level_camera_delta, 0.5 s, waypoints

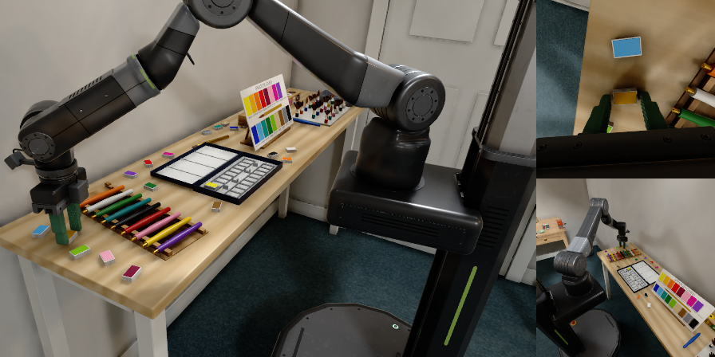R -367 477 657, 0 100 0, 10 0 100, 39. Base. Camera 497, 3 45 89, 100 -7 0

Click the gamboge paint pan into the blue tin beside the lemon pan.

R506474506500494500462
